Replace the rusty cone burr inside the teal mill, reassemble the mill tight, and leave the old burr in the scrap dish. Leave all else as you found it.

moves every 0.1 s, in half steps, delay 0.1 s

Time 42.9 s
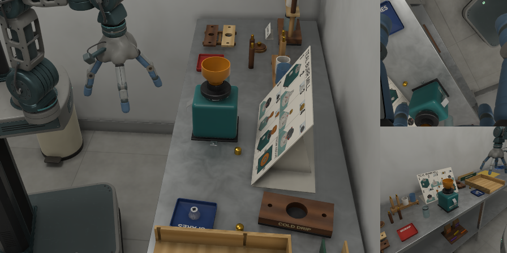C539 R454677507500600500482500598160t500407658i593500658m500593658r407500658e388622534

hold
B505500500
B518500500
B534500500
B544500499
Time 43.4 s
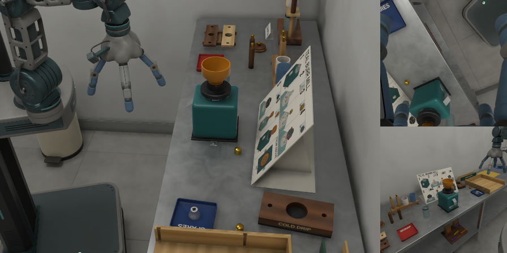C539 R458676508500600500482500598160t500407658i593500658m500593658r407500658e391622534

B546500499
B539500499
B525500500
hold
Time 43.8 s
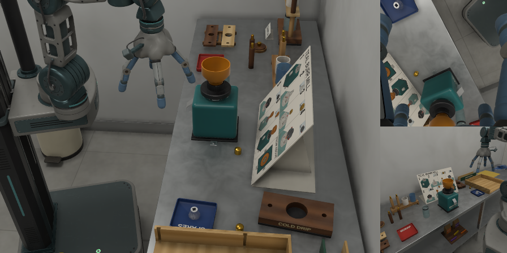C539 R478677511500600500483500598160t500407658i593500658m500593658r407500658e410622538

hold
hold
hold
hold
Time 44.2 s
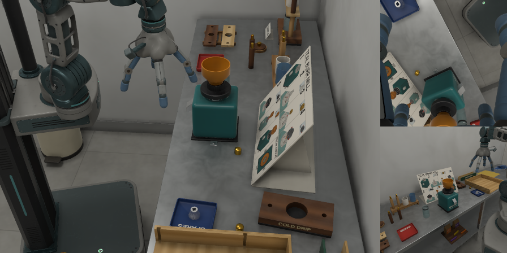C539 R478677511500600500483500598160t500407658i593500658m500593658r407500658e412622538

hold
hold
hold
R512502516500504500500t500508500i492500500m500492500r508500500
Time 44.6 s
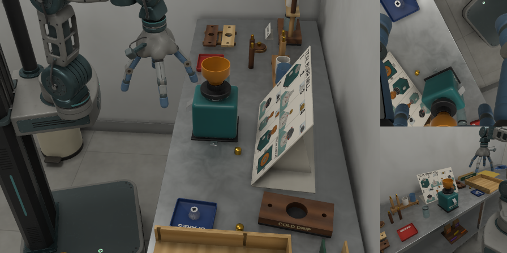C539 R478677511500600500483500598160t500407658i593500658m500593658r407500658e412622538

R524502537500512500500t500512500i488500500m500488500r512500500
R543504564500528500500t500511500i489500500m500489500r511500500
R555506580500548500500t500511499i490500499m500490499r510500499
R562508592500560500500t500511500i489500500m500490500r511500500
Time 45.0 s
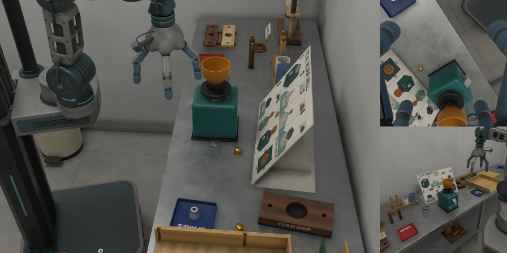C539 R484677521500600500498500600143t500419658i582500658m500582658r418500658e415622540

R567508597500566500500t500511500i489500500m500489500r511500500
R568506601500568500500t500505500i490500500m500490500r509500500
R568506601500568500500t500504500i496500500m500496500r504500500e560504543
R568506599500568500500t500500499i501500500m500501500r499500500e562504548
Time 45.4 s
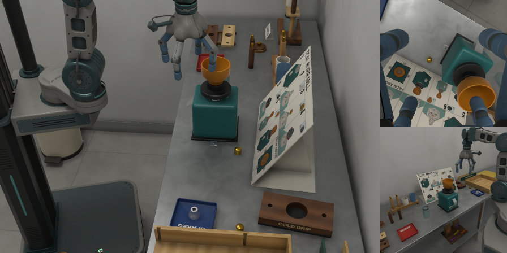C539 R499679542500600500546500589120t500430658i569500658m500570658r430500658e427623548

R566504595500568500500t500508500i490500500m500490500r510500500e568506557
R565502593500562500500t500501500i498500500m500498500r502500500e567508564
R558504588500552500500t500508500i488500500m500488500r512500500e560508572
R544502566499534498500t500498500i503500500m500503500r498500500e542506562
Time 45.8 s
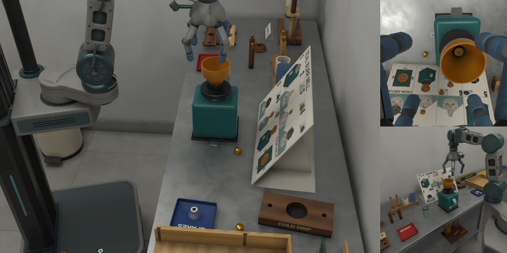C539 R513681562499600500582501557111t500435657i565500658m500565658r435500658e441624560

R529500544499518498500e525504546
R514500520
Rt500498500
hold
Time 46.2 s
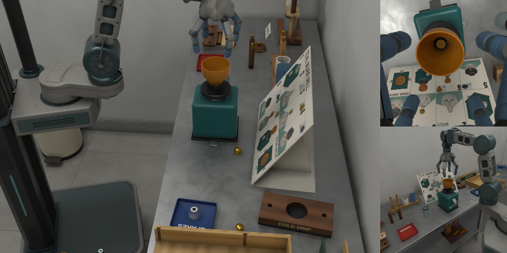C539 R518681570500600500588500547115t500433657i567500658m500567658r434500658e448625570

hold
R500498500
hold
R504504498e508504488
R503512497e517512470
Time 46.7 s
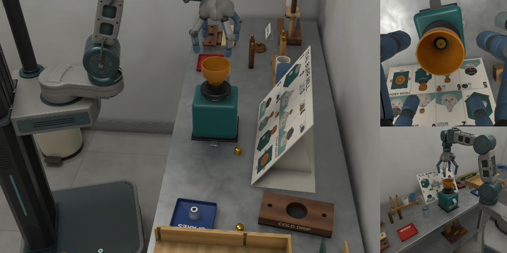C539 R518681570500600500588500547116t500433657i567500658m500567658r433500658e448625570

R500518496e519518465
R497520497e514522469
R497530499
R499542498
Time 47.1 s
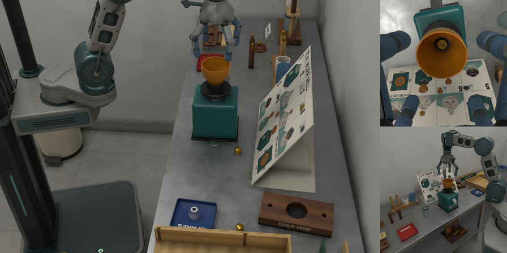C539 R519685569500600500588500547116t500433657i567500658m500568658r433500658e451628564

R498550496
R497552499
R497550499
R497538499
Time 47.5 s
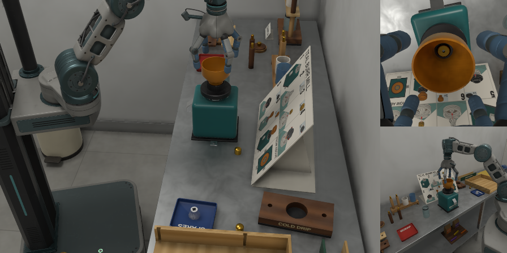C539 R518696569500600500588500547116t500433657i567500658m500568658r433500658e454638560

R498524501
R499510503
R501504502
hold
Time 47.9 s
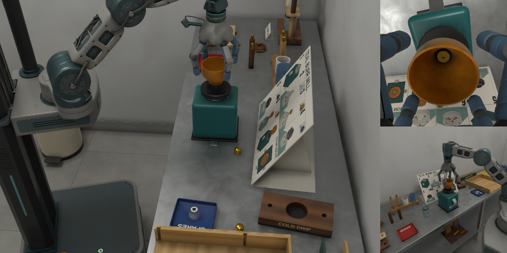C539 R518700569500600500588500547116t500433657i567500658m500568658r433500658e454644559

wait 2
Rt500501500
Rt500512500i489500500m500489500r511500500
R500498500
R499498498500498500500t500512500i489500500m500489500r511500500
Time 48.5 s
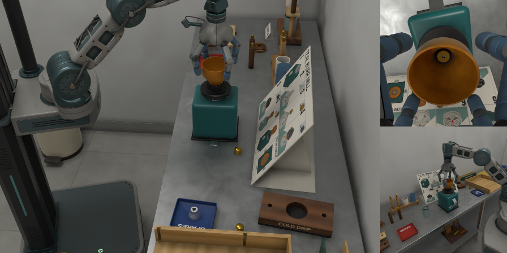C539 R518701569500600500588500547105t500439658i563500658m500563658r438500658e454644559

Rt500505500i489500500m500489500r510500500
Rt500505500i495500500m500495500r505500500
Rt500504500i495500500m500495500r505500500
Rt500503500i496500499m500496499r504500499
R500498500500498500500t500505499i491500498m500491498r509500498
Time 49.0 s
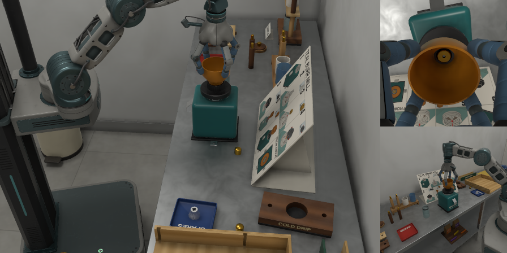C539 R518700568500600500588500548087t500447658i554500658m500554658r447500658e454644559

R500482500t500508498i486500497m500486497r514500497
R501462502
R499448507500502500500t500508499
R497446517500506500500
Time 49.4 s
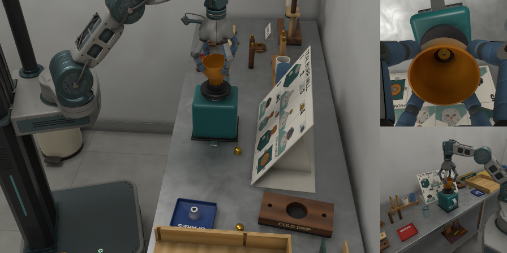C539 R518696568500600500587500548085t500448657i553500657m500553657r448500657e453640559

R491456546500520500500
R483474578500536500500
R478498605500552500500
R475518617498566501500
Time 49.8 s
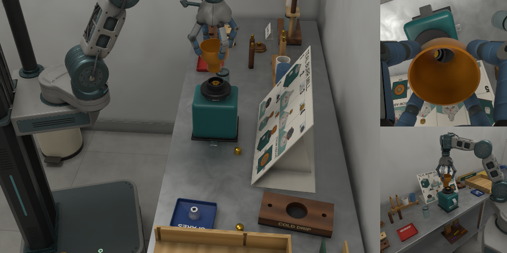C539 R516687578500600500594500535085t500448657i553500657m500553657r448500657e452631565

R476536619498574501500
R476550619500574500500e512548565
R477560612500572500500e507564558
R475566604502572499500e505568559
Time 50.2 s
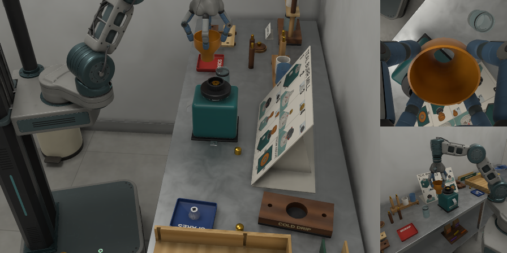C539 R511694604500600499599500483085t500448657i553500657m500553657r448500657e455638580

R479576602502572499500
R481584597502574499500
R483594587503574501500
R486602575501572502500e493604536
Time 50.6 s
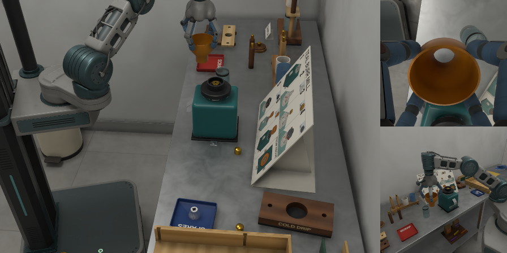C539 R507710625500600499575499434085t500448657i553500657m500553657r448500657e457654595

R488608556500568500500
R490610540501558497500
R497600526502538499500
R498578510502518499500
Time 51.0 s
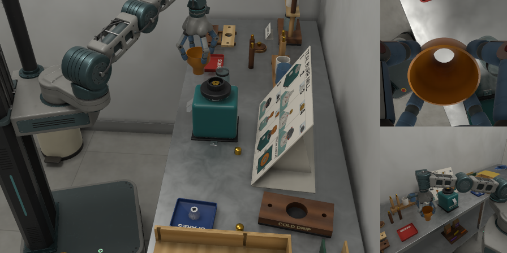C539 R504733639500600499534499406085t500448657i553500657m500553657r448500657e457677604

R500548500502506499500
R500526500
R500512500e482512466
hold
